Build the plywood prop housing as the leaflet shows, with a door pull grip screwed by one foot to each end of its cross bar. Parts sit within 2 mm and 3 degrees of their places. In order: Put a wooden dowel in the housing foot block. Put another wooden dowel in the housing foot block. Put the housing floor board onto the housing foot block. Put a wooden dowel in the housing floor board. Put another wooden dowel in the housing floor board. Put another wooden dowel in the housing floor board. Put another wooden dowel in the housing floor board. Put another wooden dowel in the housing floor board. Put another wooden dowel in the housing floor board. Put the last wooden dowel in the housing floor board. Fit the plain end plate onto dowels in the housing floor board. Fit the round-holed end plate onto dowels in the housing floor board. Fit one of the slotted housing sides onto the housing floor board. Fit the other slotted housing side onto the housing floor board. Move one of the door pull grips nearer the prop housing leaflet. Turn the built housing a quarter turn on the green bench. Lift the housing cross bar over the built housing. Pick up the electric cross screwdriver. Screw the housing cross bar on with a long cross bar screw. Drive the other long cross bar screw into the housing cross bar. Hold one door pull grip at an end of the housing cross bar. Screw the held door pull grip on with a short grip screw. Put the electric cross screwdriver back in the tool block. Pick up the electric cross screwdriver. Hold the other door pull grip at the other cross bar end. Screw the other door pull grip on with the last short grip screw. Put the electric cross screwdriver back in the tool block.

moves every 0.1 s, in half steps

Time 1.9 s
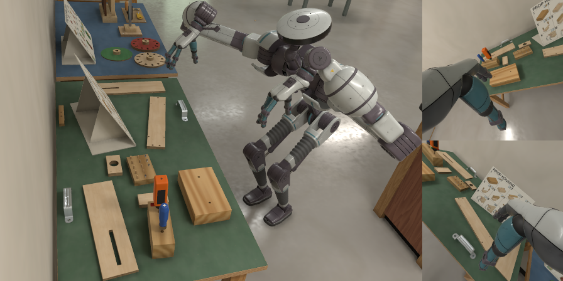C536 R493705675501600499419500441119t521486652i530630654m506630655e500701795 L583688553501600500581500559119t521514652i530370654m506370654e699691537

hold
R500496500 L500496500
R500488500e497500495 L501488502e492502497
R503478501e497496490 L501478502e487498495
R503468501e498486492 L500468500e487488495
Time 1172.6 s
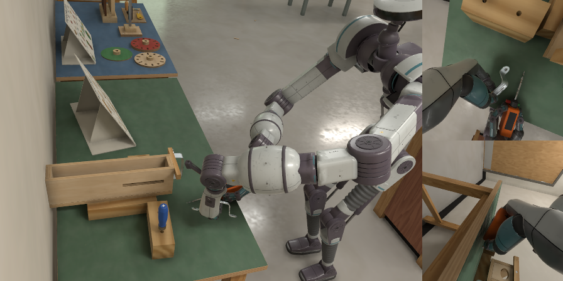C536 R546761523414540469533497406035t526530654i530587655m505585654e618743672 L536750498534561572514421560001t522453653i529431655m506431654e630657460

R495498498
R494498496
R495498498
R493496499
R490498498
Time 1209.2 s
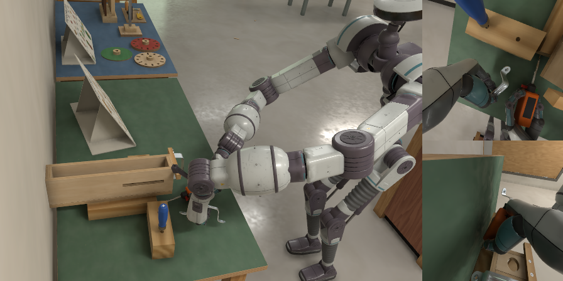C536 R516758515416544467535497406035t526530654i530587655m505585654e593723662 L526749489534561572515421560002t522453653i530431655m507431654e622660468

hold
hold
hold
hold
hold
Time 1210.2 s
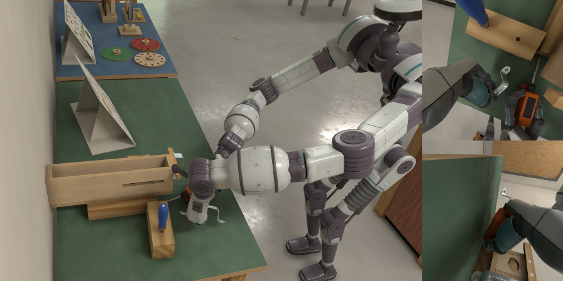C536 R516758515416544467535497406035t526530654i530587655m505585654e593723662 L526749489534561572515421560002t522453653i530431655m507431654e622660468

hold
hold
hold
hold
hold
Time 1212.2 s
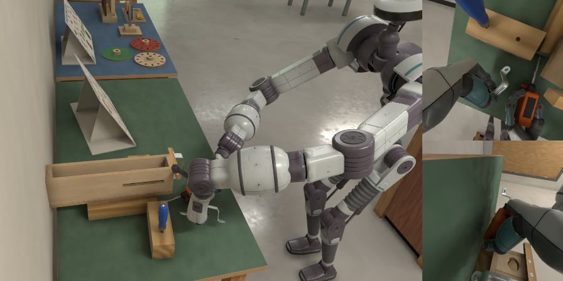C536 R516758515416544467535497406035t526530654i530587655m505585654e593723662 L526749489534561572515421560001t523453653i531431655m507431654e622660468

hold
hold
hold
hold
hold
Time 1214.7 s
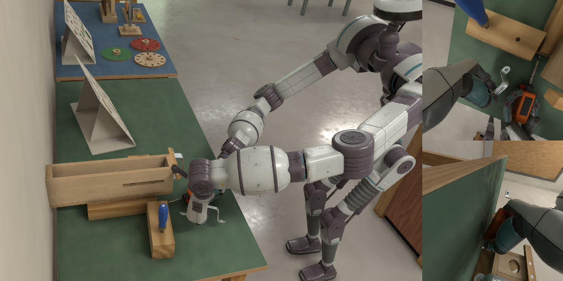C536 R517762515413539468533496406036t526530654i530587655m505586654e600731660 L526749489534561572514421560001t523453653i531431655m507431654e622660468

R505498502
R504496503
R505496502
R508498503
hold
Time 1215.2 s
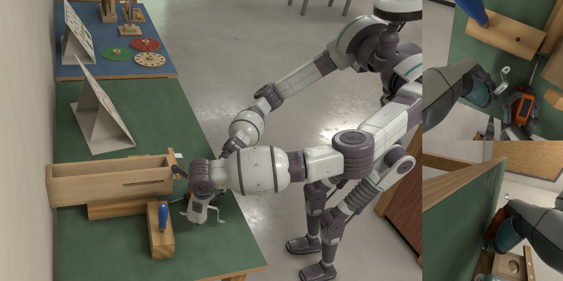C536 R518761515414539468533496406036t526530654i530587655m505586654e600731661 L526749489534561572514421560001t523453653i531431655m507431654e622660468

R504498500
hold
hold
hold
R499490503501498497500
R499482503
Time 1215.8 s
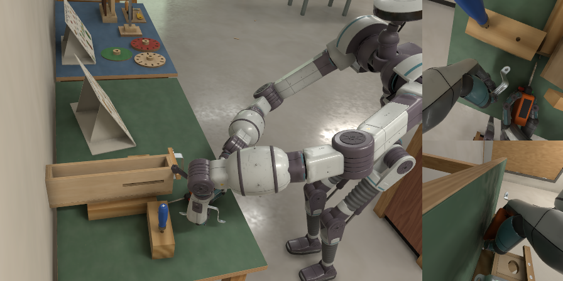C536 R519760516414540468534497406035t526530654i530587655m505586654e600731661 L526749489534561572514421560001t523453653i531431655m507431654e622660468

R495474504502498495500
R500480504503498492500
R497482504
hold
hold
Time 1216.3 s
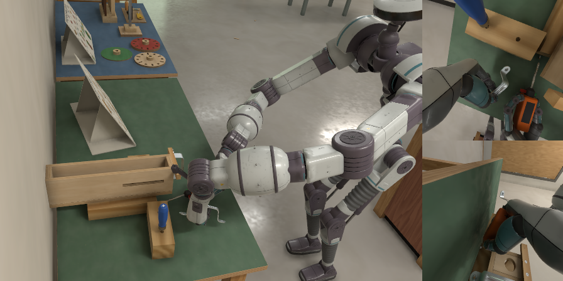C536 R519757516416543467535496406035t526530654i530587655m505586654e596726663 L526749489534561572514421560001t523453653i531431655m507431654e622660468

hold
hold
R500498500
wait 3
R501502493500504500500
R499506489500506500500
R497510490
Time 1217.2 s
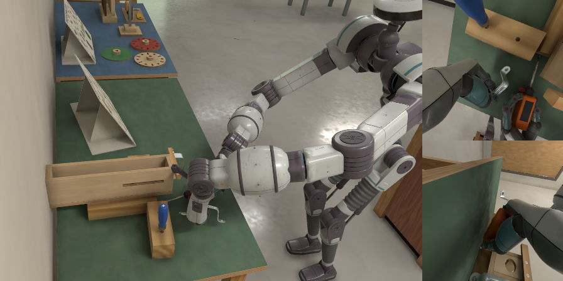C536 R518758515415543469533496406035t526530654i530587655m505586654e597728661 L526749490534561572514421560001t523453653i531431655m507431654e622660468

R494508496
R495504498500502500500
R497502499
R497500499
hold
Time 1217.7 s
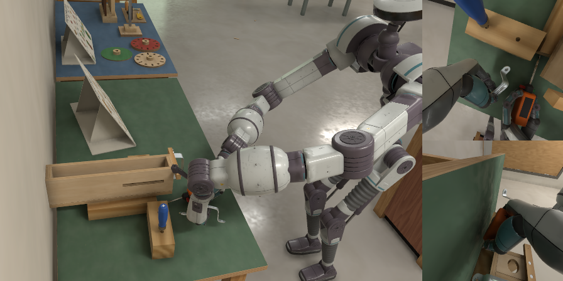C536 R517759514415543470531496405035t526530654i530587655m505586654e598729659 L526749489534561572514421560001t523453653i531431655m507431654e622660468

hold
R500500500
hold
hold
hold
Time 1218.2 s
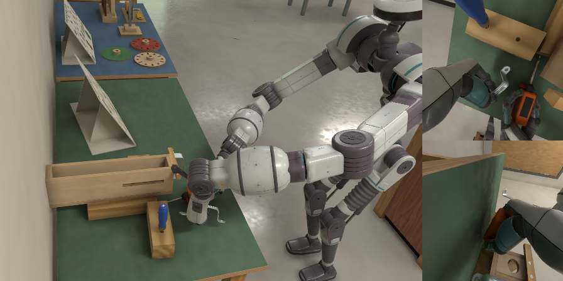C536 R517759514415543470531496405035t526530654i530587655m505586654e598728659 L526749489534561572514421560001t523453653i531431655m507431654e622660468

hold
hold
R501500502
Rt502527492
hold
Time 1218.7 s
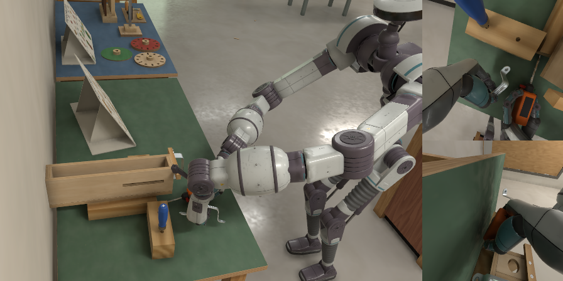C536 R517759514415543470531496405035t526530654i530587655m505586654e598728659 L526749489534561572514421560001t523453653i531431655m507431654e622660468

hold
hold
R498500501
hold
R497500499
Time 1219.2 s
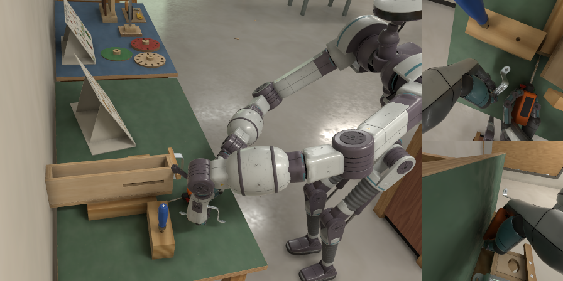C536 R517760514415542470531496405035t527530654i530587655m505586654e598728659 L526749489534561572514421560001t523453653i531431655m507431654e622660468

R497502499
hold
hold
R497502499
R497502499501500497500 Lt504477491i498517493
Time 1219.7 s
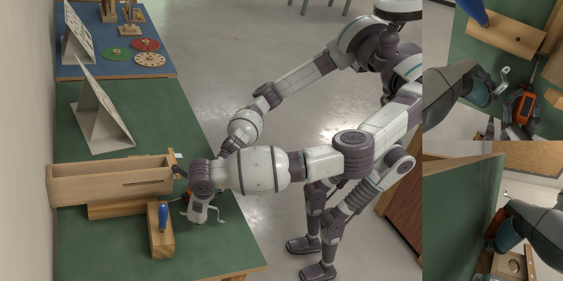C536 R517760514414542470531496405035t527530654i530587655m505585654e598729659 L526749489534561572515421560001t523453653i531431655m507431654e622660468

hold
hold
hold
Li501516494
R495502498
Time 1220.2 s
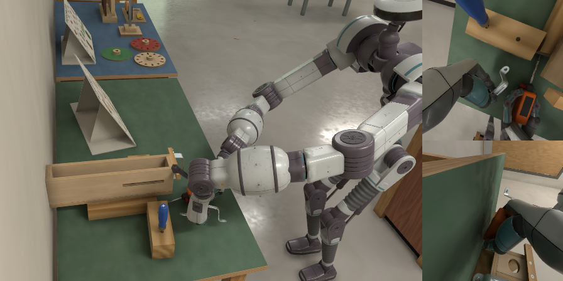C536 R517760514414542470531496405035t527530654i530587655m505585654e598729659 L526749489534561572515421560001t523453653i529431655m507431654e622660468

hold
R493504499 Li499517493
R491504500
R490504498
hold
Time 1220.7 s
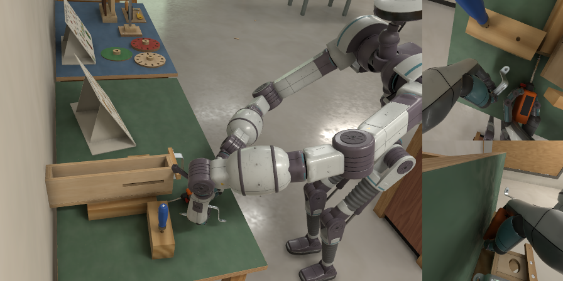C536 R516760514414542470531496405035t527530654i530587655m505585654e597728658 L526749490534561572515421560001t523453653i529431655m507431654e622660468

hold
hold
hold
Rt500527492
hold
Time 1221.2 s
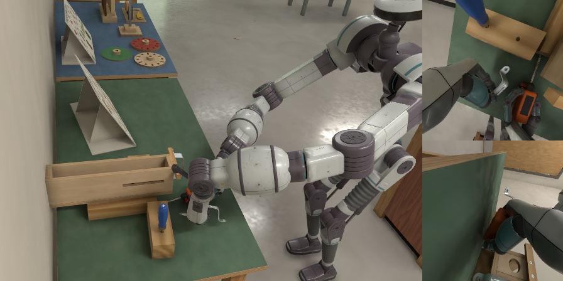C536 R516760514414542470531497405035t526530654i530587655m505585654e598729658 L526749490534561572515421560001t523453653i529431655m507431654e622660468

hold
hold
hold
hold
hold
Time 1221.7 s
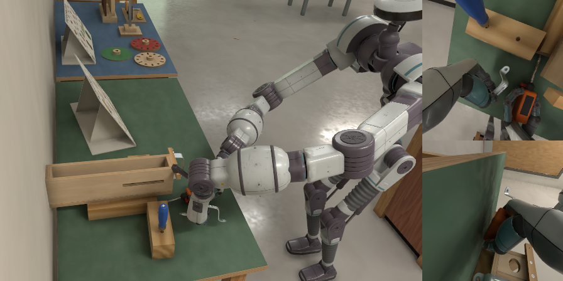C536 R516760514414542471531497405035t526530654i530587655m505585654e598729658 L526749490534561572515421560001t523453653i529431655m507431654e622660468

hold
hold
hold
hold
R497502499
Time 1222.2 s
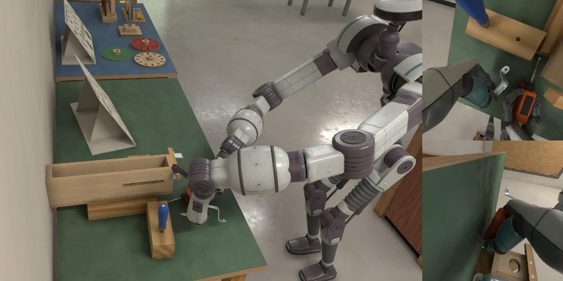C536 R516760514414542470531497405035t526530654i530587655m505585654e598729658 L526749490534561572515421560001t523453653i529431655m507431654e622660468

hold
R500502500 Lt503477491
R500500500
hold
hold
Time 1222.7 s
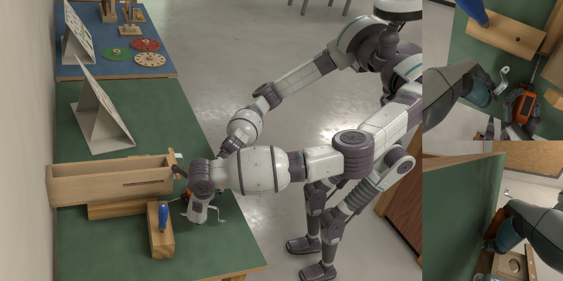C536 R516760514414542470531497405035t526530654i530587655m505585654e598729659 L526749489534561572514421560001t523453653i529431655m507431654e622660468

R501500497
hold
R498500496
R496500497
R494502496
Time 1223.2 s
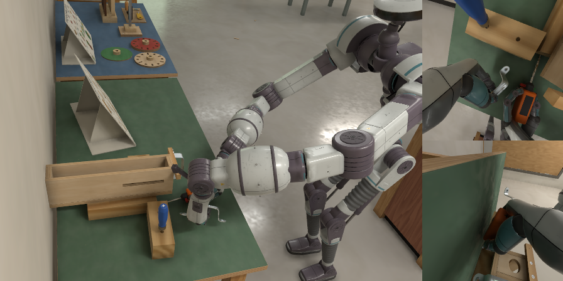C536 R516760514414542471531497405035t526530654i530587655m505585654e598729658 L526749490534561572515421560001t523453653i529431655m507431654e622660468

R492502497
R492502497
R490504498
hold
hold
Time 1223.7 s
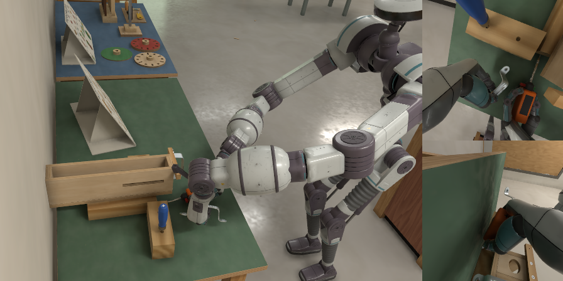C536 R516760513414542470531497405035t526530654i530587655m505585654e597728658 L526749490534561572515421560001t523453653i529431655m507431654e622660468

Lt502477491m500507497
hold
hold
hold
hold
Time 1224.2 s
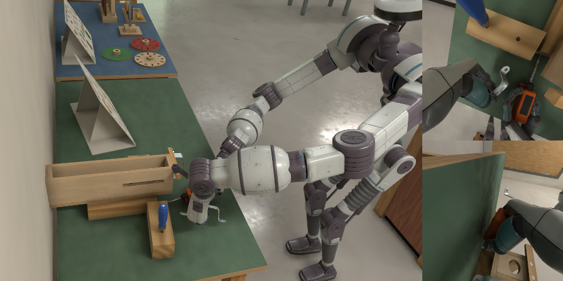C536 R516760513414542470531497405035t526530654i530587655m505586654e597728658 L526749490534561572515421560001t523453653i529431655m507431654e622660468

hold
hold
hold
hold
hold
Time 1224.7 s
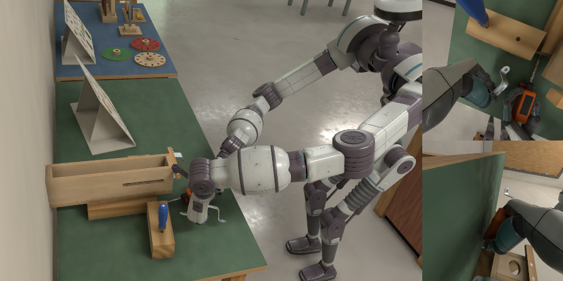C536 R516760513414542471531497405035t526530654i530587655m505585654e598728658 L526749490534561572515421560001t523453653i529431655m507431654e622660468

Rt502528492
hold
hold
hold
R493502499
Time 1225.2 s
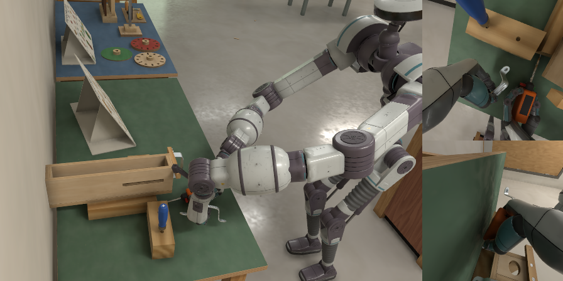C536 R516760513414542470531497405035t526530654i530587655m505585654e597728658 L526749490534561572515421560001t523453653i529431655m507431654e622660468

hold
hold
R495502498
hold
hold
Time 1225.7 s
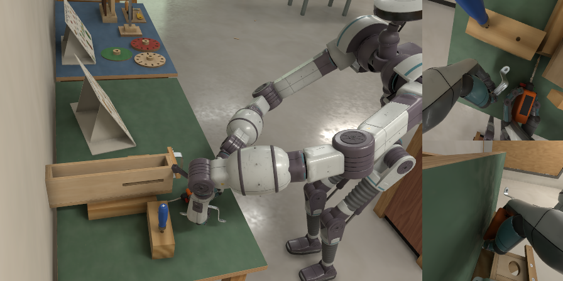C536 R516760513414542470531497405035t526530654i530587655m505585654e597728658 L526749490534561572515421560001t523453653i529431655m507431654e622660468

R496502500
hold
hold
hold
hold
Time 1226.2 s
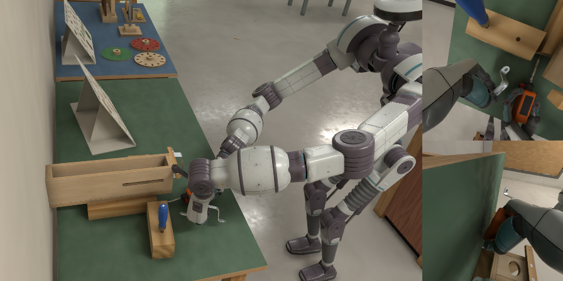C536 R516760513415543470531496405035t526530654i530587655m505585654e597728658 L526749489534561572515421560001t523453653i529431655m507431654e622660468

hold
hold
hold
hold
hold
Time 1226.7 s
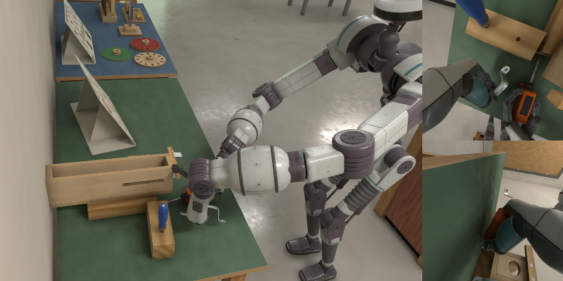C536 R516760514414543470531497405035t526530654i530587655m505585654e597728658 L526749490534561572515421560001t523453653i529431655m507431654e622660468

hold
hold
Lt501478492
hold
R497502499
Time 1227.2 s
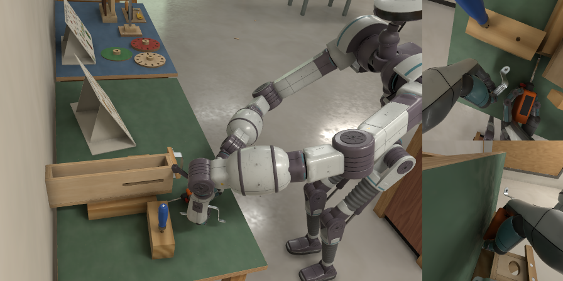C536 R516760514414543470531497405035t526530654i530587655m505585654e597728658 L526749490534561572515421560002t522453653i529431655m507431654e622660468

hold
hold
R500500500
hold
R500500500
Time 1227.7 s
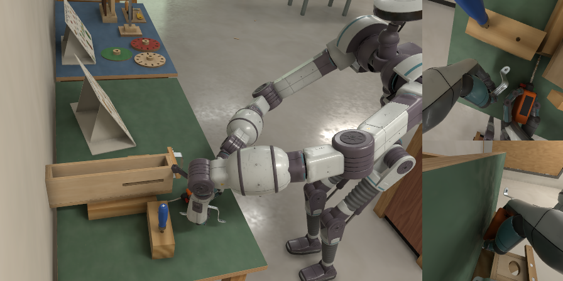C536 R516760514415543470531497405035t526530654i530587655m505585654e598728658 L526749489534561572514421560002t522453653i529431655m507431654e622660468

hold
hold
hold
R499500503
hold
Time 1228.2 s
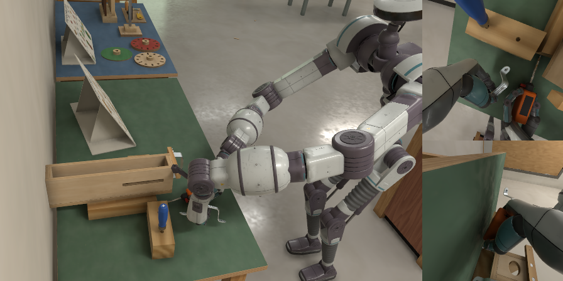C536 R516760514415543470531496405035t526530654i530587655m505585654e597728658 L526749489534561572514421560002t522453653i529431655m507431654e622660468

R500500504
R501500502
R502500499
R503498496
hold
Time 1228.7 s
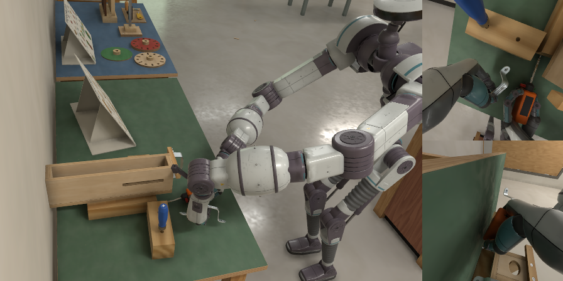C536 R516760514415543470531496405035t526530654i530587655m505585654e597728659 L526749489534561572514421560002t522453653i529431655m507431654e622660468

hold
R501498502
hold
hold
hold
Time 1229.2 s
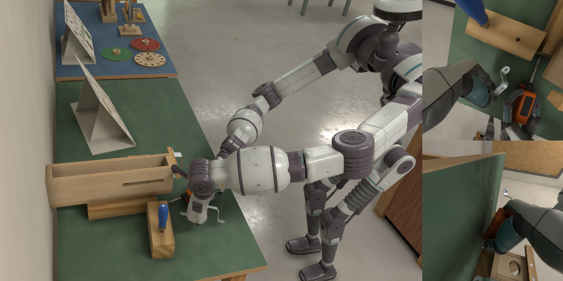C536 R516760514415543470531496405035t527530654i530587655m505585654e597728659 L526749489534561572514421560002t522453653i529431655m507431654e622660468

R503498501
hold
R503498501
R503498501t500528492
R504498500
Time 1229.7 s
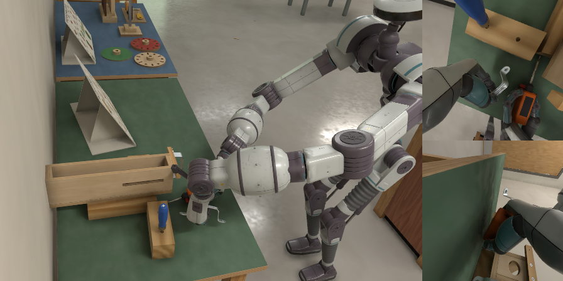C536 R517760514415543470531496405035t527530654i530587655m505585654e597728659 L526749489534561572514421560002t522453653i529431655m507431654e622660468

R505498502
hold
R504498503
hold
hold
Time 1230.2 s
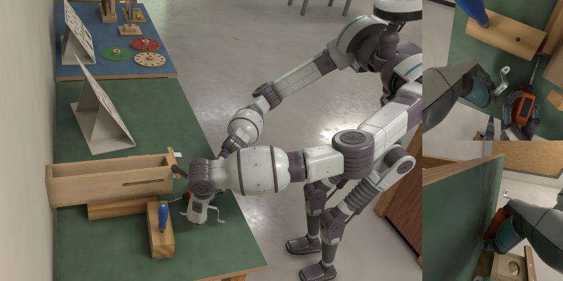C536 R518760514415543470531496405035t527530654i530587655m505585654e598729660 L526749489534561572514421560002t522453653i529431655m507431654e622660468

hold
R502496499
R504496500
R507494501
R511492504
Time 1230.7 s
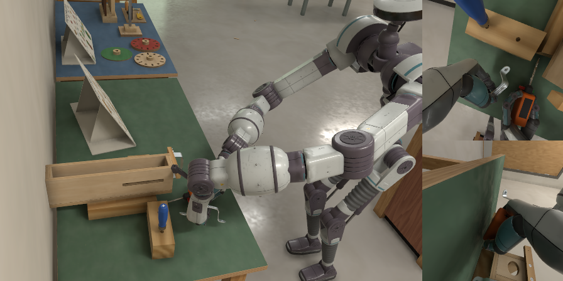C536 R518760514415543470531496405035t527530654i530587655m505585654e598729660 L526749489534561572514421560002t522453653i529431655m507431654e622660468

R515490504
R520492506
R528492509
R537492513
R545492516
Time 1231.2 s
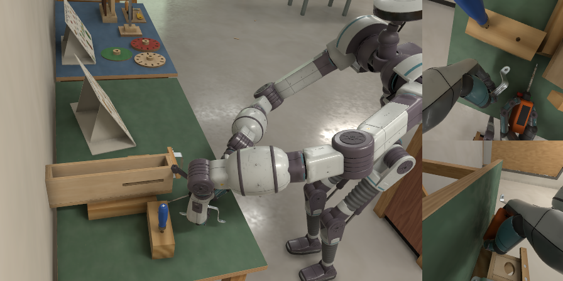C536 R524758516415543470531496405035t527530654i530587655m505585654e601732663 L526749489534561572514421560002t522453653i529431655m507431654e622660468

R550492520
R551492524
R550490525
R546492522
R540496519
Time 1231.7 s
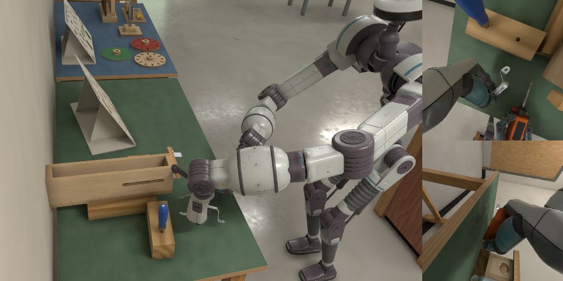C536 R536756522415543470531496405035t527530654i530587655m505585654e608737671 L526749489534561572514421560002t522453653i529431655m507431654e622660468

R530496512
R520496508
hold
hold
R500498500
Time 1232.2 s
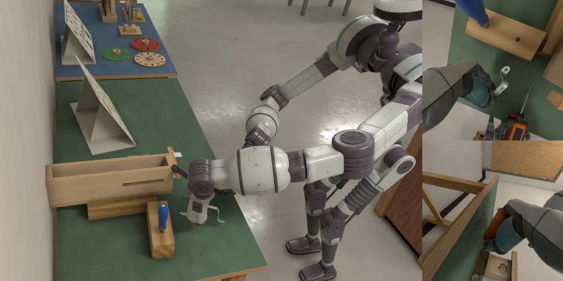C536 R541755524415543470531496405035t527530654i530587655m505585654e611738673 L526749489534561572514421560002t522453653i529431655m507431654e622660468

hold
R503496501
R514480506
R527462514
R542450531493502499500
R549452547484506499500
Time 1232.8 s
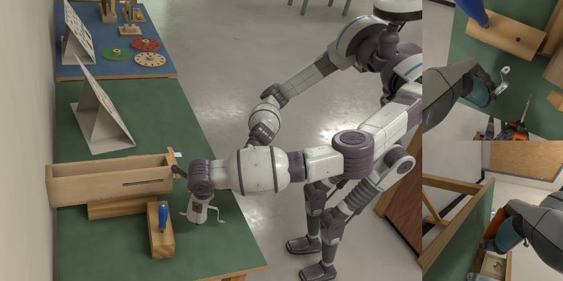C536 R546749527415543470531495405035t527530654i530587655m505585654e612739677 L526749489534561572514421560002t522453653i529431655m507431654e622660468

R547468571475510499500
R534474586470512501500
R520462588467512505500
R506440581468510507500
R493424572470508508500
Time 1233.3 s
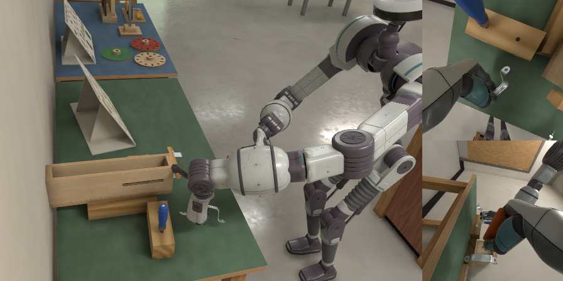C536 R553738548412534467523470407035t527530654i530587655m505585654e636748693 L526749490534561572515421560002t522453653i529431655m507431654e622660468

R482418564474506506500
R472418558475506508500
R463426553476504509500t499528492
R457452540476502509500
R454476529480500510500
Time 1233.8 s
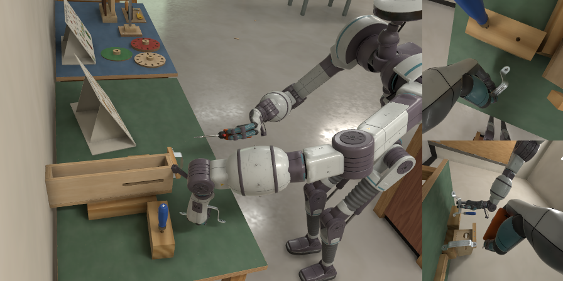C536 R545718562409521464522451416035t526530654i530587655m505585654e642748700 L526749489534561572514421560002t522453653i529431655m507431654e622660468

R464500513488500508500
R475504503494500505500
R488506499
R495502498499500503500
hold
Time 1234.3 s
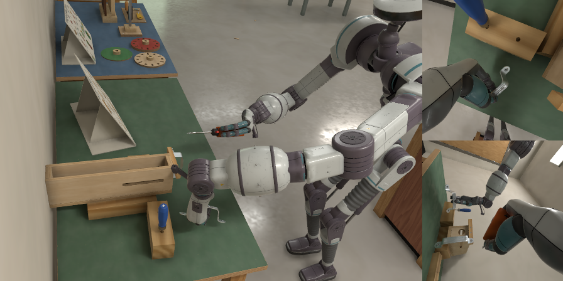C536 R539719563408515463525447419035t526530654i530587655m505585654e642748699 L526749489534561572514421560002t522453653i529431655m507431654e622660468

R500498500500500500500
hold
hold
L518484505e517480481
L536468510501500502500e536468459
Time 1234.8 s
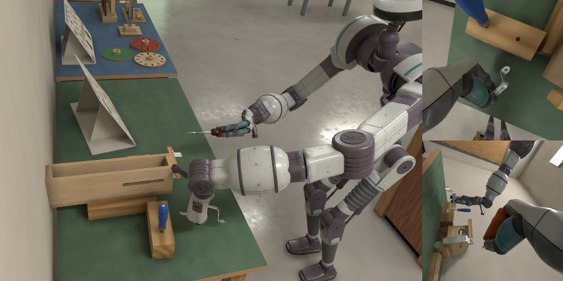C536 R539719563408515463525447419035t526530654i530587655m505585654e642748699 L527748490534561572514421560002t522453653i529431655m507431654e623659467

L543444511503500510500e564458438
L544430512505502520500e579460429
L531414509507504528500e584460431
L519408507509504533500e584466440
L508408507511504537500e581474448
